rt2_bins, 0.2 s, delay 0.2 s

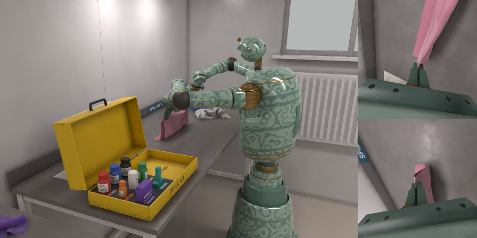R 565 -146 144, 40 0 -91, -91 1 -40, 3. L 566 156 143, 40 0 -92, -91 -1 -40, 3. Base. Camera -253 1681 667, 41 -86 -30, -90 -43 -1

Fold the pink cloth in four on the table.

0 114 128 116 128 123 128 255 115 128 116 128 123 128 255 128 128 128
